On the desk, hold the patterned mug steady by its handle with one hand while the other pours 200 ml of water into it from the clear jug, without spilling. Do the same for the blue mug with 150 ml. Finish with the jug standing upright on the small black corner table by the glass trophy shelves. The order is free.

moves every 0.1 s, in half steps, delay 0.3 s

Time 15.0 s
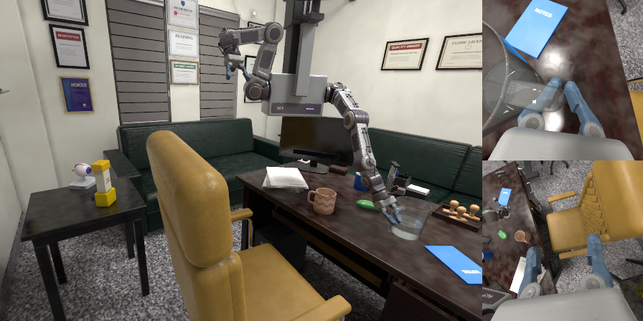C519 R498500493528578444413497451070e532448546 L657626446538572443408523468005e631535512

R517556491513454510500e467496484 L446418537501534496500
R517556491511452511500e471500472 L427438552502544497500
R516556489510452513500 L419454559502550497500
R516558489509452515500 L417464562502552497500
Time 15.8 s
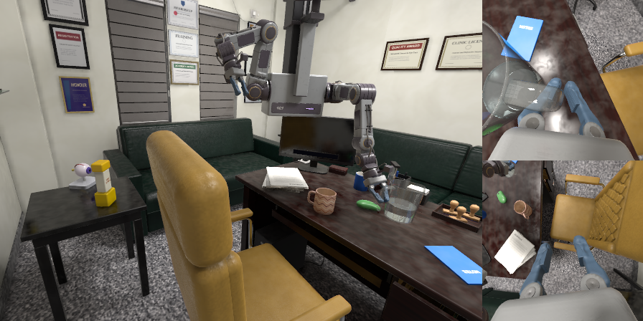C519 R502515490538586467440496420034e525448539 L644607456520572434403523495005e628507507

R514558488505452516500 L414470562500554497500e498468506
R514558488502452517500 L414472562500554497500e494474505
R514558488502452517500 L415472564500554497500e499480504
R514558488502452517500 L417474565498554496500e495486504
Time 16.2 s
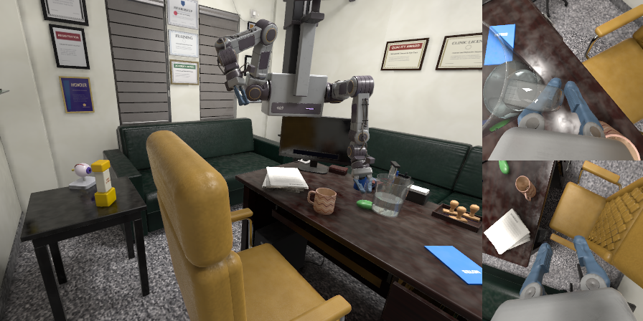C519 R505525488538591484468497405034e525451529 L629602467499572431406523526005e625499508

R513558487502452517500 L421478566498554496500e503494502
R513556487499452517500e526528470 L425482568497554498500e508502499
R513556487499450517500e525524474 L429486569498554499500e507508498
R513556487497450518500e526522480 L432486569498556499500
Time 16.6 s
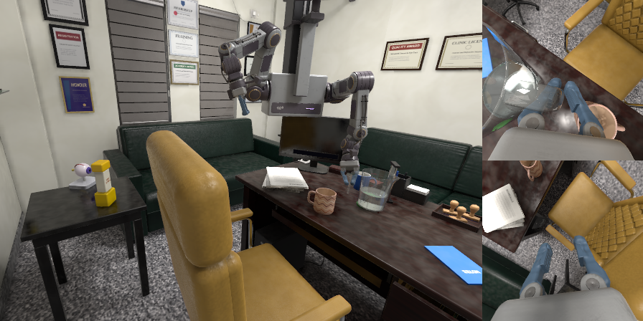C519 R507534486532595495494497400034e529456521 L615598477479573434417523551005e625496508

R513558487497452518500e523520483 L433488570498556499500
R514558485495452516500e519514489 L432488571497554498500e504512498
R515554487494452518500e515510494 L434488573497554498500e507510498
R520552487492452517500e516506499 L434488573497554498500e501506498
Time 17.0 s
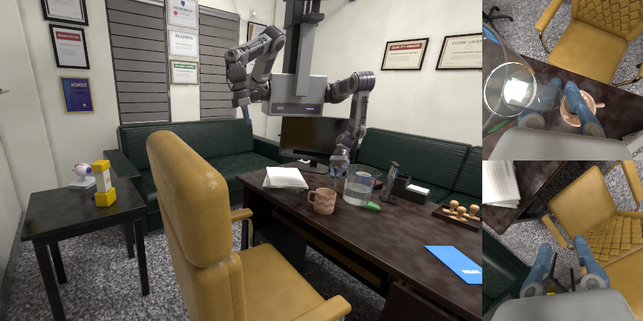C519 R509542485525597502518497402034e532459518 L605596487464573442433523571005e626497508

R525548491491452515500e518504506 L434488573498556499500e488504499
R529544492489452514500e518502509 L434490573498556499500e493502499
R533540493488452516500e519500512 L434488573497554500500e493500499
R535538494488452516500e517498511 L439488566496550499500e497498500
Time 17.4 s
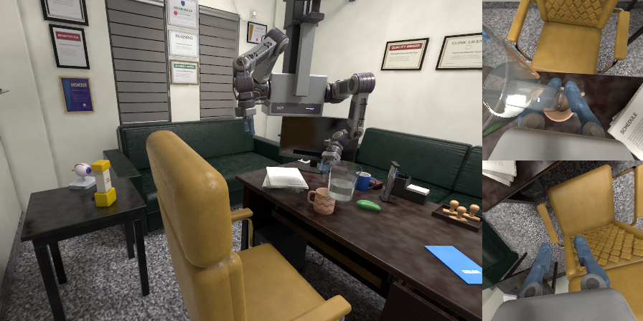C519 R511551483515599504544497410034e534461516 L595595498449573454456523587005e627498508

R536538493488452516500e514500508 L445488561496544499500e499498502
R536540493486452515500e509500505 L456490550496536499500e496496502
R536540493486450512500e504502501 L469492537497528500500e492498501
R536538493484450511500e500502497 L481494521e492498501
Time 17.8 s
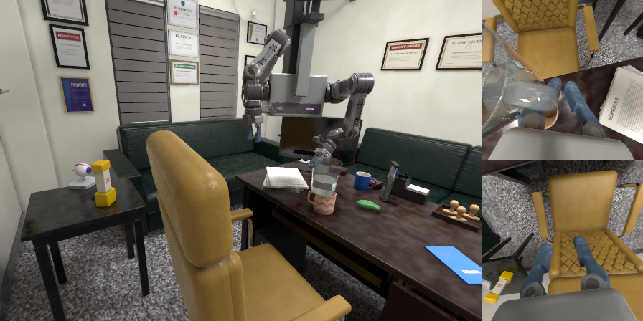C519 R516558481506600501566497425034e537462518 L585594510437572471482523596005e625498508

R536538493483452509500e496504495 L490496510e494500501
R536538493483452509500e493504489 L496496502496504499500e498500503
R537540491481452508500e488508486 L500496500494502498500
R539540492482452507500e485510481
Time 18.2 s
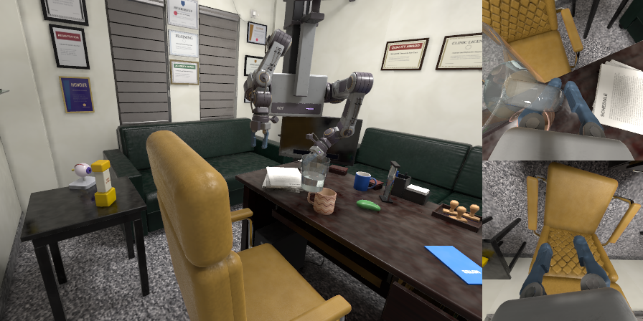C519 R522565480499600495584498446034e538462518 L579593517433572483499522597005e624498508

R539538492481452505500e481514475
R539538492482452504500e476516472 L498496499494500501500
R539538492480452503500e485522471
R539538492480452503500e499528472 L500498497
